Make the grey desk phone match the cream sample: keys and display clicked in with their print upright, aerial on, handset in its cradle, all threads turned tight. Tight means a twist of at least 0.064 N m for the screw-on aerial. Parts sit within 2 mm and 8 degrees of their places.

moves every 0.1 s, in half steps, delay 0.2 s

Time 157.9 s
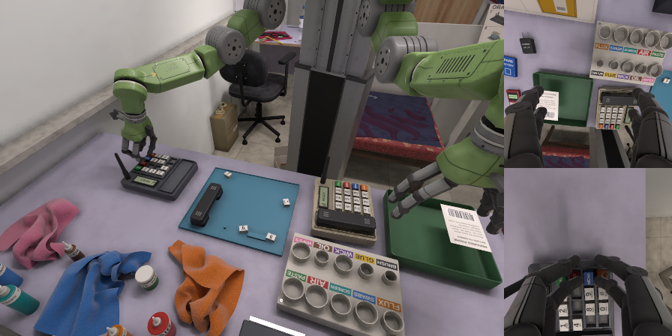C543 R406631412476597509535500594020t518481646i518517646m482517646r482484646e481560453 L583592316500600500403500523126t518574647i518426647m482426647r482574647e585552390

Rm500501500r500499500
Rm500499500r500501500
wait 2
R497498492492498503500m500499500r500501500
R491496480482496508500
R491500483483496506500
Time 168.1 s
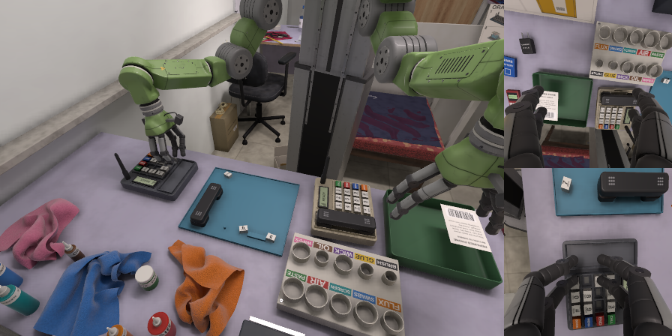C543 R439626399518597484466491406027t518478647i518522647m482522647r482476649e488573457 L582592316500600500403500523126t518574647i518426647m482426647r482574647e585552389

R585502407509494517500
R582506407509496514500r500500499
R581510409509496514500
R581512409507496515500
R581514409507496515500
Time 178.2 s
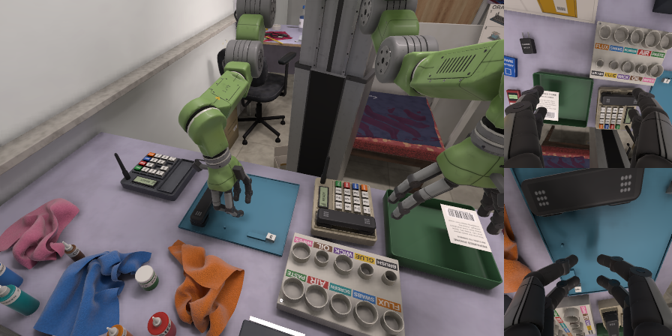C543 R492630351522597494543496590027t519478647i518521646m482521647r482479646e497563430 L583592316500600500403500523126t518574647i518426647m482426647r482574647e585552390

R569518447494500497500e521490454
R537518469
R518520487
R511506491
R506504500497500500500
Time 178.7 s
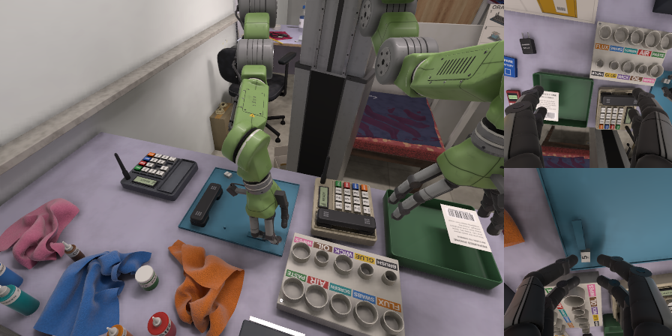C543 R513634336523597491541499591027t519478647i518521646m482521647r482479646e504560418 L583592316500600500403500523126t518574647i518426647m482426647r482574647e585553390

hold
hold
hold
hold
R499514501503500506500t500504500i500498500m500497500r500503500
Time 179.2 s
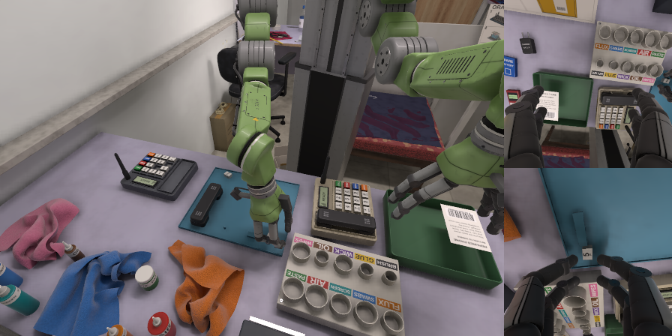C543 R514635334523597489541500591027t519478647i518521646m482521647r482479646e505560417 L583592316500600500403500523126t518574647i518426647m482426647r482574647e585553390

R500524503505500513500t500505500i500496500m500495500r500504500
R501518501503500511500t500505500r500504500
R501506501t500505500i500496500m500495500r500504500
R500500503501500501500t500505500i500496500m500495500r500504500
Rt500505500m500495500r500504500
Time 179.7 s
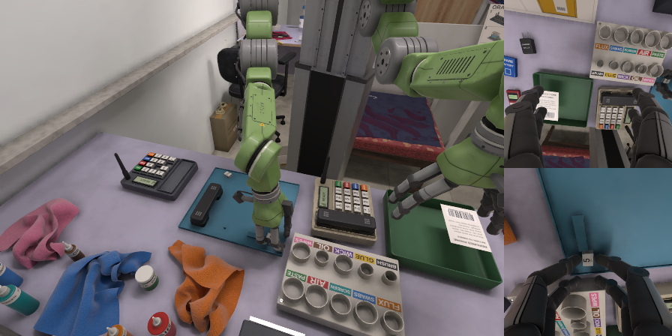C543 R514639334518598491541501591019t519483647i518518646m482517647r482483646e506558415 L583592316500600500403500523126t518574647i518426647m482426647r482574647e585553390

Rt500503500i500499500m500495500r500504500
Rt500500499i500501500m500495500r500504500
Rm500495500r500504500
Rm500495500r500504500
Rm500495500r500504500
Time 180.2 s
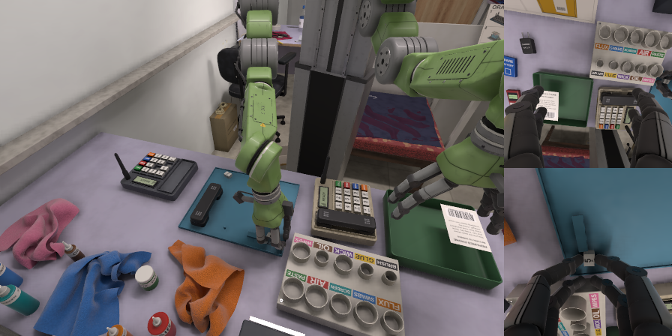C543 R514639334517598492541500591015t519487647i518517647m482510647r482488646e506558414 L583592316500600500403500523126t518574647i518426647m482426647r482574647e585553390

Rt500499500r500504500
Rr500505500
R500496503t500502500i500496499m500495498r500504499
R500492503t500506498i500491497m500490495r500508496
R499480504t500501500i500498500m500498499r500503499
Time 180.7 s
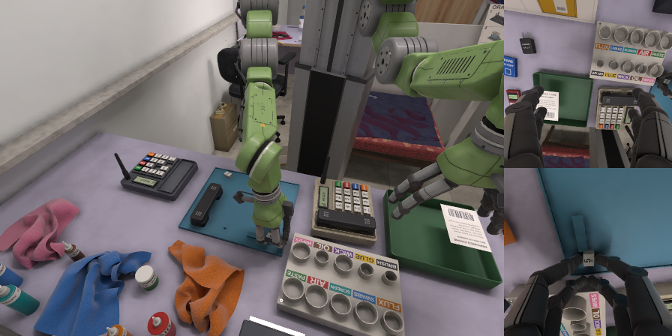C543 R514639334517598492541500591016t519486646i518518647m482506647r482492647e506558414 L583592316500600500403500523126t518574647i518426647m482426647r482574647e585553390

R493454507t500501499i500497499m500495498r500505498
R482430516t500505498i500492498m500490496r500510496
R453418535t500509497i500487495m500485493r500515493
R427420557500498500500
R406436573501496499500t500508497r500515493
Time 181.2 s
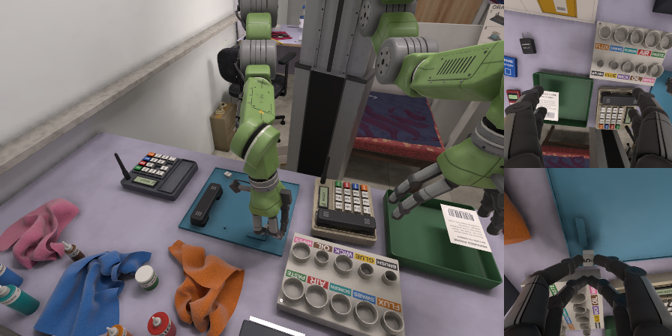C543 R512629336517598492541501591012t519487646i518515646m482505647r482493647e506560417 L583592315500600500403500523126t518574647i518426647m482426647r482574647e585553390

R397454579
R390470581503496500500
R389480582501496501500
R388486584501496501500
R388490587
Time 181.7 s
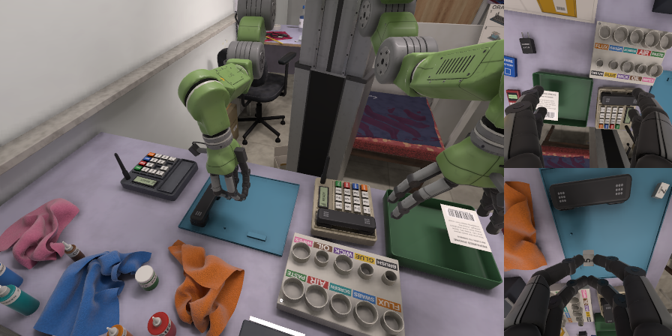C543 R487616354518598492539501592011t519488646i518515646m482505647r482494647e498564432 L583592316500600500403500523126t518574647i518426647m482426647r482574647e585553389

R386496585503496500500
R388500587
R386504585501496501500
R388510587501496501500
R389518585501496501500
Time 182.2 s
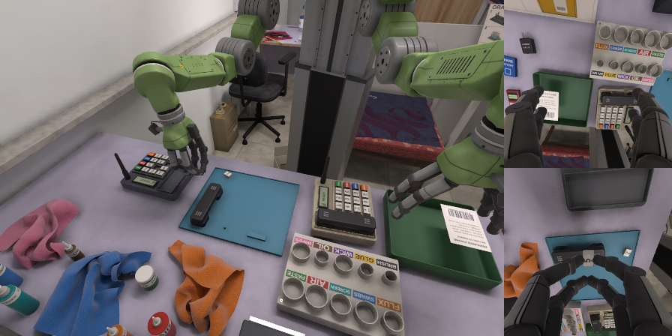C543 R459614375518598492537500593011t519488646i518515646m482505647r482494647e489565443 L583592316500600500403500523126t518574647i518426647m482426647r482574647e585553389

R392524582
R396540578500496500500
R406556570
R439562550501498501500
R470556526
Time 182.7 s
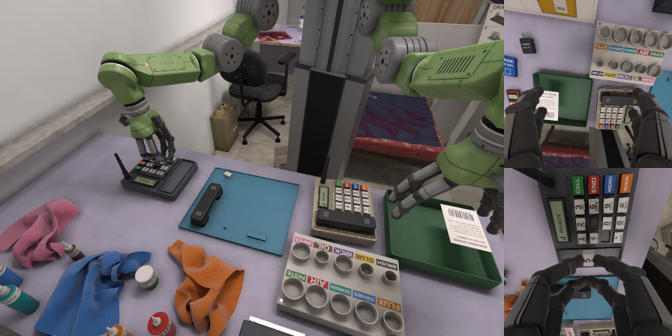C543 R433619393519598493534500594011t519488646i518515646m482505647r482494647e479564448 L583592316500600500403500523126t518574647i518426647m482426647r482574647e585553389

R492536509
hold
hold
R501498501
Rt500506497i500491497m500489495r500511495
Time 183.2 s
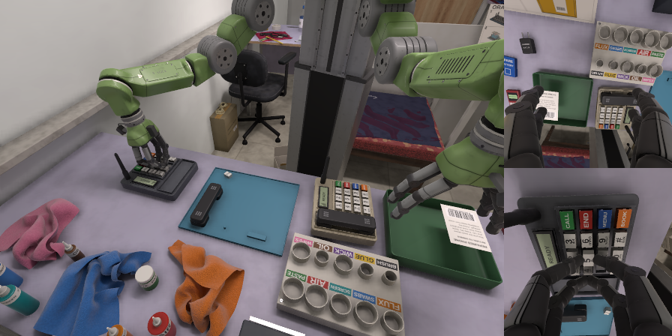C543 R425631399519598494533500594011t519488646i518515646m482505647r482494647e475566449 L583592316500600500403500523126t518574647i518426647m482426647r482574647e585553390

R500502500500498500500t500502499i500497499m500496498r500504498
R501504499500496500500t500499500i500501500m500501500r500499500
Rt500499500i500501500m500501500r500499500
Rt500498500i500502500m500502500r500498500
Rt500497501i500502500m500502500r500498500
